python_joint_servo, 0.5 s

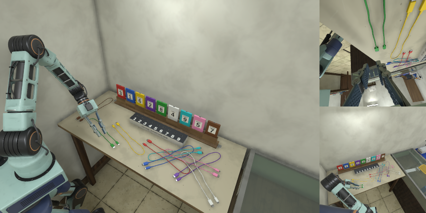R joints -48 40 -12 116 -33 64 -26, 358 53 94, -3 -77 -64, 100 -4 0, 24. Torso joints 345. Base. Camera 48 -673 865, 58 53 -62, 70 -72 3
arm.servo_j([-0.845, 0.693, -0.203, 2.032, -0.572, 1.121, -0.445])
arm.gripper.move(0.024)
torso.move(0.345)
base.move(0.000, 0.000, 0.000)

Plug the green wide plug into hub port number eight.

arm.servo_j([-0.828, 0.723, -0.210, 2.038, -0.588, 1.073, -0.437])
